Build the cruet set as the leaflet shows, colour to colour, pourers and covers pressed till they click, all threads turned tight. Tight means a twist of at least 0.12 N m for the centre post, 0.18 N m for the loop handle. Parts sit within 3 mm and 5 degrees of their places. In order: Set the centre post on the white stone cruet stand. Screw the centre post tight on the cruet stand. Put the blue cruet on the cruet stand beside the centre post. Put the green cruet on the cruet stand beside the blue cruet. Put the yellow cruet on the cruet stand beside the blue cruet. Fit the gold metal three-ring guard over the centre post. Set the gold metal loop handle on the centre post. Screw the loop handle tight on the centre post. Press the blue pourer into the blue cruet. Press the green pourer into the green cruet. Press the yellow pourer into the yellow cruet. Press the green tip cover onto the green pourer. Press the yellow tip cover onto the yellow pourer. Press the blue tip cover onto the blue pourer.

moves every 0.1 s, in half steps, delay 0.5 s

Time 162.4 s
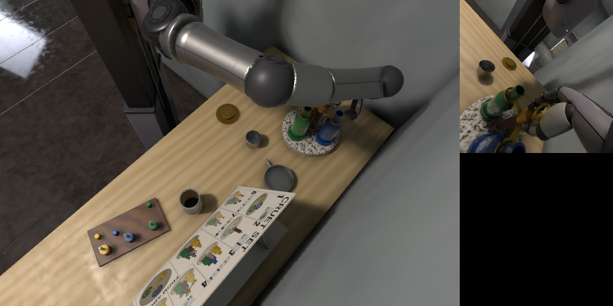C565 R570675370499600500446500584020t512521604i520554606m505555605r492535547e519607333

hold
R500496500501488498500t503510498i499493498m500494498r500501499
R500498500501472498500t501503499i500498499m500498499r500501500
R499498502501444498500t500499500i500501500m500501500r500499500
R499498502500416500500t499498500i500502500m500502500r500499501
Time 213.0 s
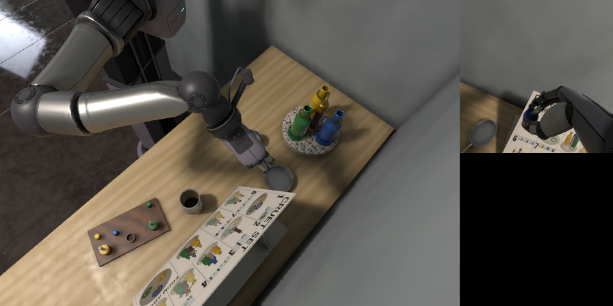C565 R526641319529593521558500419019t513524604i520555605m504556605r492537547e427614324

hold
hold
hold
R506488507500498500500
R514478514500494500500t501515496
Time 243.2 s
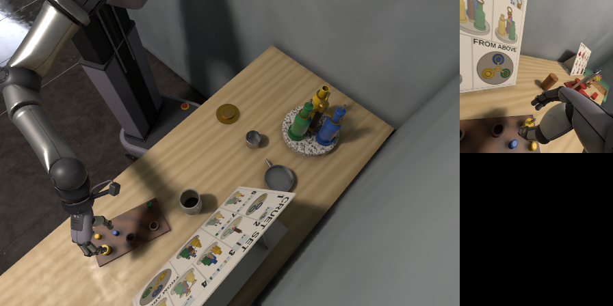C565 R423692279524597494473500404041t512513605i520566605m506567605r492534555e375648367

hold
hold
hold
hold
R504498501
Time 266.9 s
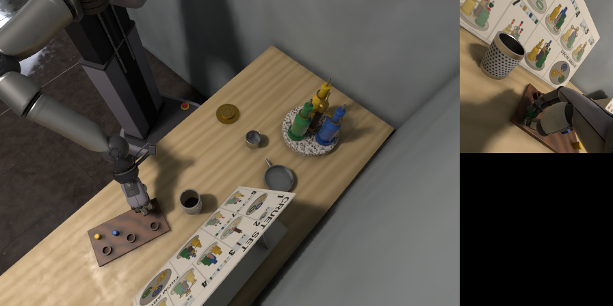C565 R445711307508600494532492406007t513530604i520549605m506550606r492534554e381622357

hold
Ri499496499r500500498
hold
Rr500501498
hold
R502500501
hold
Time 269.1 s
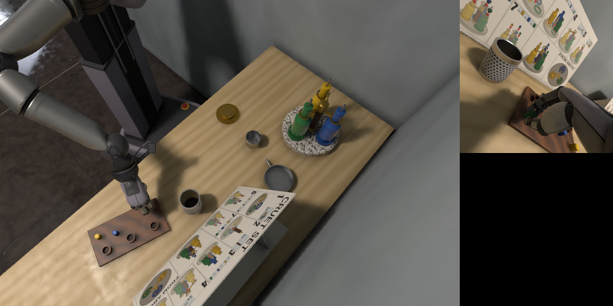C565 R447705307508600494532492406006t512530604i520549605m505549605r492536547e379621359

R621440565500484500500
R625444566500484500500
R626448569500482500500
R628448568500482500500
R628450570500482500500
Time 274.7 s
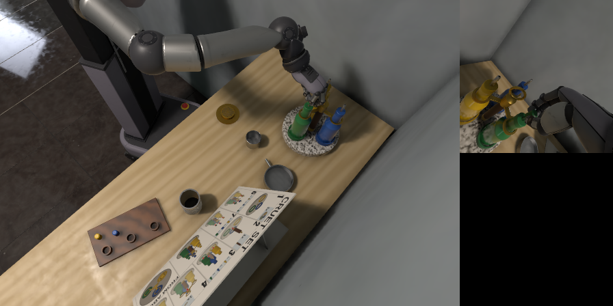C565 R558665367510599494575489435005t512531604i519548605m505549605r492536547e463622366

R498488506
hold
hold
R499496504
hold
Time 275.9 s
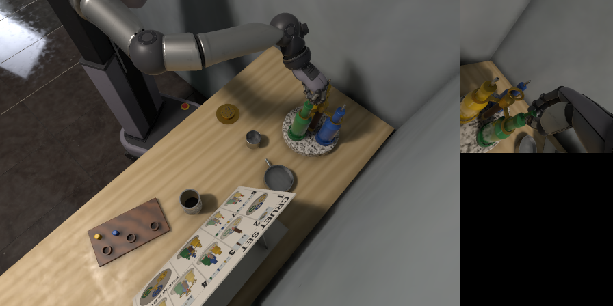C565 R558663367508600495575490434005t512531604i519549605m505549605r492536547e463621365

Ri500503500m500503500
hold
hold
hold
R497484503t500499500i500499500r500499504
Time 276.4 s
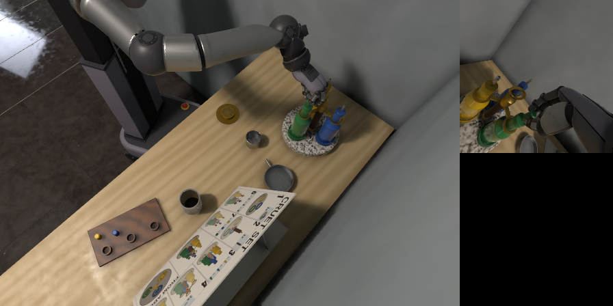C565 R558664367508600495575490434011t512528604i519552605m505552605r492536547e463621365

R495470502t500498500i501500500r500498505
R484460498498502499500r500498505
R469460491500506500500r500499503
R448472478500512500500m500501500r500500502
R427486466500518500500t500499500i500501500r500500502
R407502452500524500500r500500502e427504451
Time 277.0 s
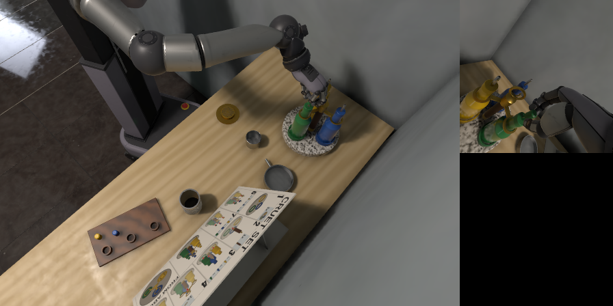C565 R558664367508600495575490434016t512526604i519554605m505554605r492535549e462620365

R391512444500530500500t500498500i500501500m500501500r500500502e415510448
R382522438500534500500i500501500e410516451
R377526434500536500500i500501500
R375530434500536500500
R375532434502536501500i500501500m500501500
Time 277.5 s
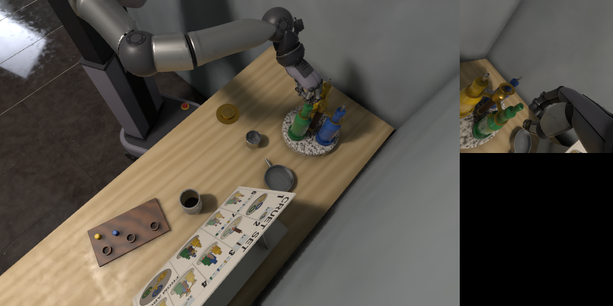C565 R550658363508599494570490430018t512524604i520554605m505555605r492534554e454618359

R375532434502534501500
R375534434502536501500t501499500i500501500
R375536434500536500500
R377536434500536500500i500501500m500501500
R378534432500536500500
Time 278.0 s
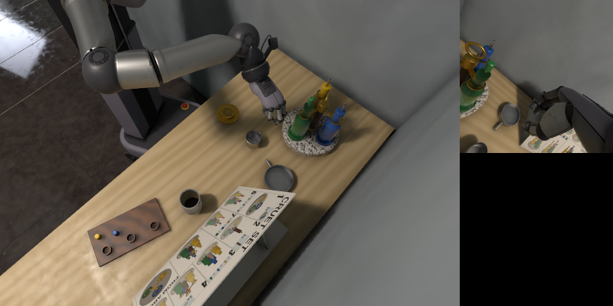C565 R526663350507599493552490415021t512523604i520556605m505556605r492534555e435621350

R378534432500536500500t500499500i500501500
R376534432500536500500
R375536434500534500500i500501500m500501500
R375536434500534500500
R377536434500536500500t500499500
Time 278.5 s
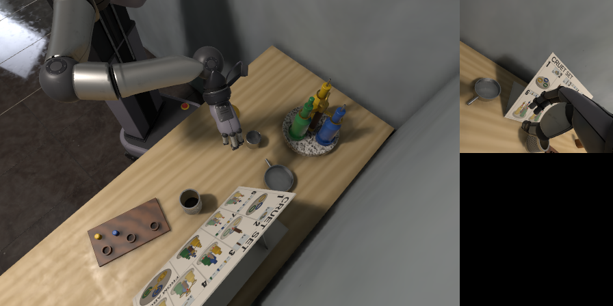C565 R501670336506599492530490405023t513522604i520557605m505557605r492534555e415622348

R378534432500536500500
R378534432500536500500i500501500m500501500
R378534432500536500500
R378536432500536500500t500499500
R378536432500536500500
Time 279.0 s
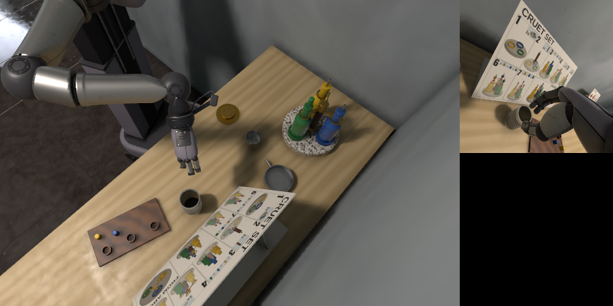C565 R477677322504599491507491401025t513521604i520558605m505558605r492534555e396622351

R378536432500534500500t500499500i500501500m500501500
R378536432500534500500e465492519
R378540432500536500500t500499500e473494515
R380544433498536499500e483496511
R384548434498536499500t500499501m500501500e494498504
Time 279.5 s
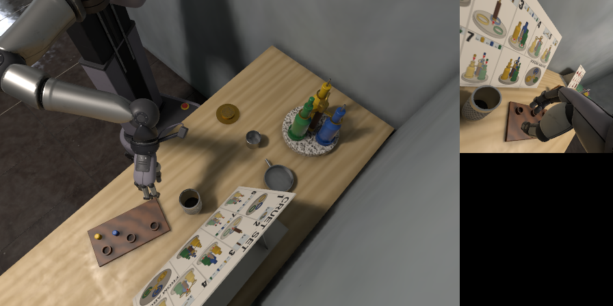C565 R452685309502600490482491402027t513520604i520559605m505559605r492534555e384622356

R395550439498532499500
R413550448498528499500
R437546463500520500500
R460538476500512500500
R481524488
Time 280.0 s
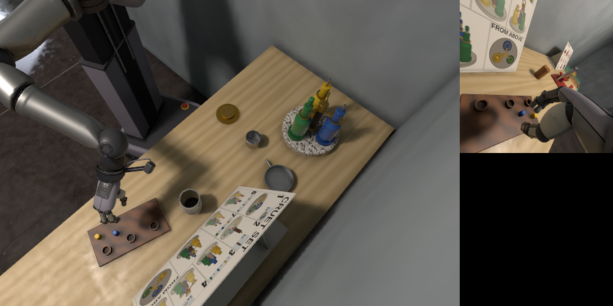C565 R428693295501600490459491409028t512519604i520560605m505560605r492534555e379621359

hold
R498504499
hold
hold
hold
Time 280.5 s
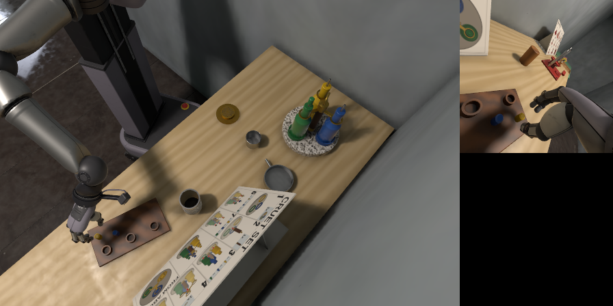C565 R413703286500600490445492417030t512518605i520560605m505561605r492534555e381622357

hold
hold
R506498502
hold
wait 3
R501510498m500499500
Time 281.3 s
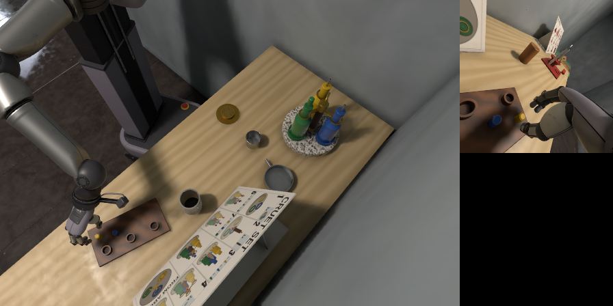C565 R412704286499600490445491417030t512518605i520560605m505561605r492534555e382622357

R501520496t500502500
R501530496t501507499i500498500m500497499
R500532496t500504500i500497500m500496500
R501528498t500504499i500499500m500498500
R500524500t500508498i500497499m500496499r500500498
R502516501t500502500i500499500m500499500r499500500
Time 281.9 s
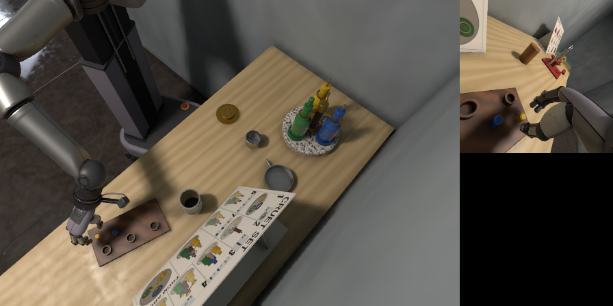C565 R413705285500600490445492417029t512518605i520560605m505561605r492534555e383622356

Rt500506499i500497500m500497499r500500499
Rt500495501i500499501m500500501r500500501
Rt500501500i500497500m500497500
Rt500502501i500496500m500496501
Rt500503500i500495500m500495500
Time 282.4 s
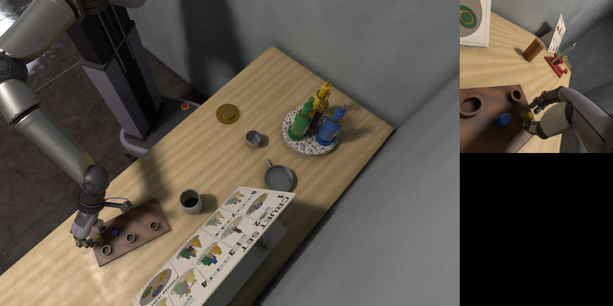C565 R413711285499600490445492417017t513527604i520557605m505556605r492534554e386623355

Rt500503500i500495500m500495500
Rt500504500i500495500m500495500
Rt500499500i500495500m500499500
Rt500501500i500499500m500499500
Rt500506498i499498499m500497498
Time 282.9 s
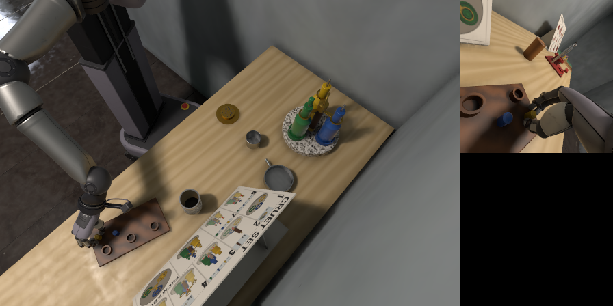C565 R413711284500600490445491417012t513528604i520553605m505553605r492534555e387623354

Rt501513496i499496498m500495497r500500497
Rt501511496
Rm500495498
Ri499495498r500500498
Rr500500498
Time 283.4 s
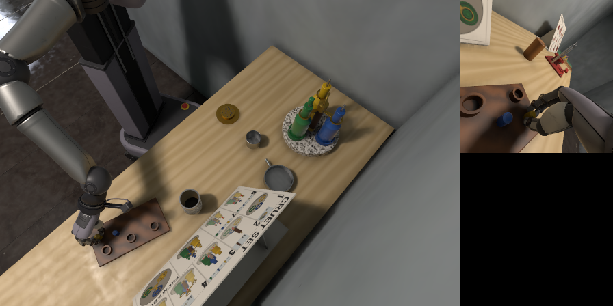C565 R413711284500600490445491417009t513528605i520549606m505550606r492534555e387623354

Rr500500498
hold
Rr500500498
hold
hold
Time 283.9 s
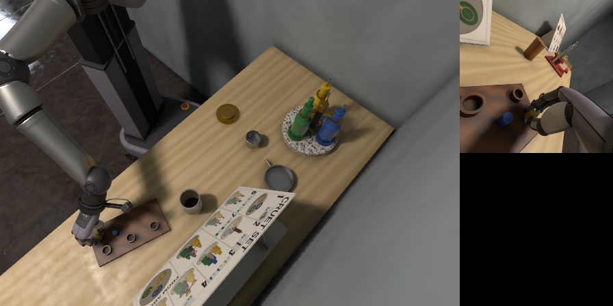C565 R413711284500600490445491417006t513530604i520548605m505549605r492534552e387623354

R501482503r500501498
R504464506
R517440517500492500500
R535424532500482500500
R559416554500470500500r500501499
R577418572500464500500t501511497m500494498
R591428586500462500500t501512496i499494498
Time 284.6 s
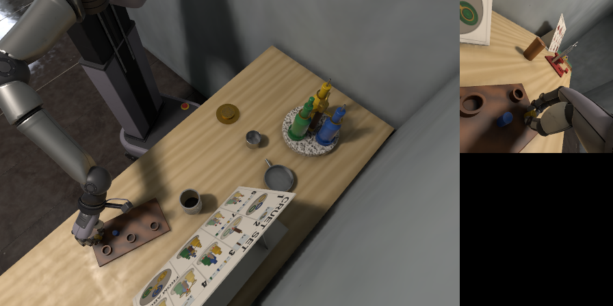C565 R413710284499600490445491417006t513530604i520548605m505549605r492535548e386623355

R602436592500460500500t501514495m499493497
R607446596500460500500
R609452597500460500500i498494498
R608458599500460500500
R610460599500460500500
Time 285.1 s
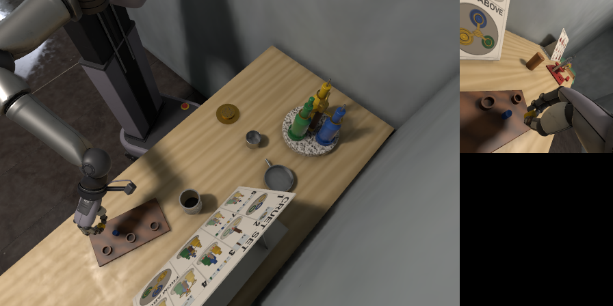C565 R422696293501600490458492409006t513530604i520548605m505549605r492536547e376621360

R610462599500460500500t500510497m501494498
R612464598500460500500t500508498i499495499m501495498
R613466596500460500500
R616466595500460500500
R619466592500460500500t500510497
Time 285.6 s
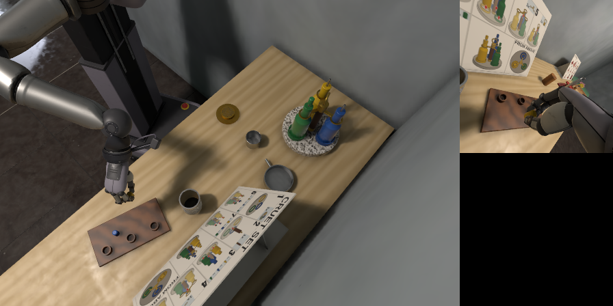C565 R443686312504599491484491402005t513531604i520549605m504548605r492536546e377620360

R620464588500458500500
R622464585500460500500
R624466584500460500500
R626464580500460500500
R628464579501460498500
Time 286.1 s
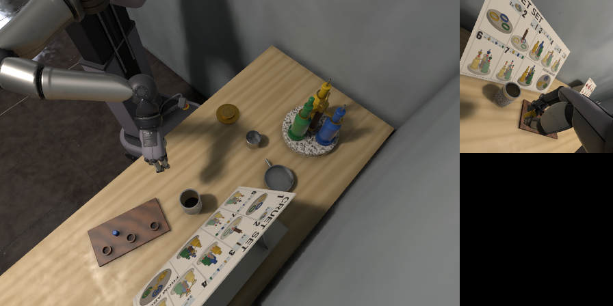C565 R466679331506599492512491401006t513529605i520548606m506548605r492536546e388622354

R630464575501458498500
R631464573500458500500
R632464569500460500500
R633464566500460500500
R635464562501460498500
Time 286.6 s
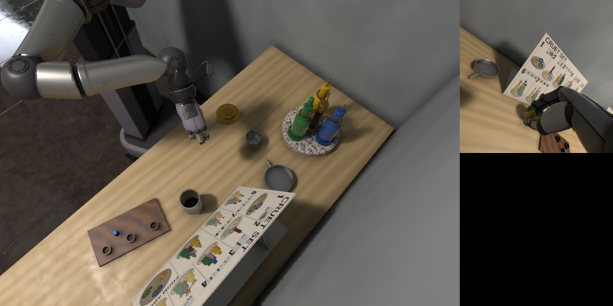C565 R491672347508600494539491408006t513530605i520548606m506548605r492536546e408622348

R636464560501460498500t501512496i499495498e606508525
R636466558501460498500t501514495i499494497m499494497
R634468557500460500500m499493497
R633470555501460498500
R629472553501462498500
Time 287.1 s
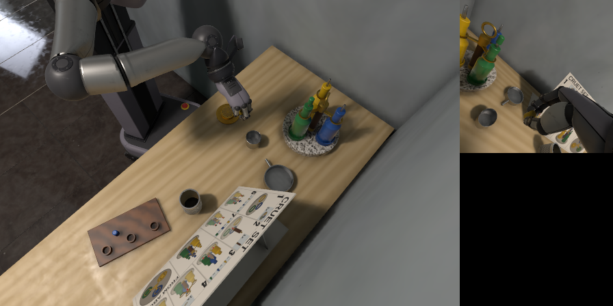C565 R517666360509600496563492422006t513530605i520548606m506548605r492536546e431619349

R628476551499462497500
R626480550499464497500e596500573
R621486548499466497500e594508580
R610496544501468498500
R583510534501476498500
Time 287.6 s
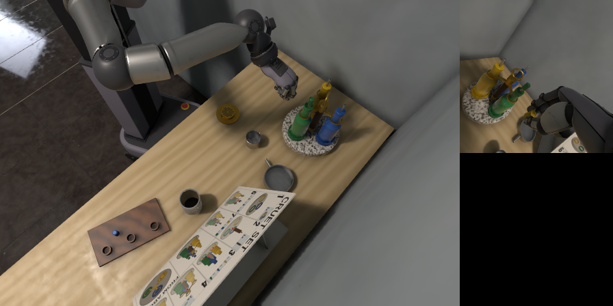C565 R544659371509600500581492442005t513530604i520548605m505548605r492536546e452619358

R555518523499486497500
R527516513
R511510506
hold
hold
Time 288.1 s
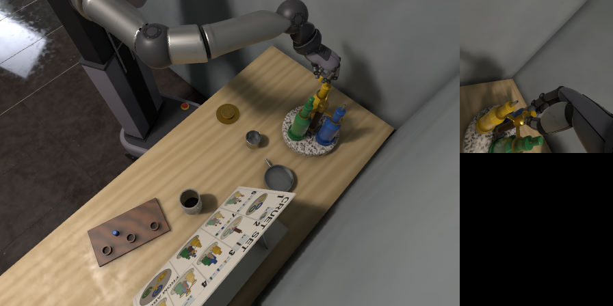C565 R569657380509600502593492464005t513530604i520548605m505548605r492536546e470620373

hold
hold
hold
hold
hold
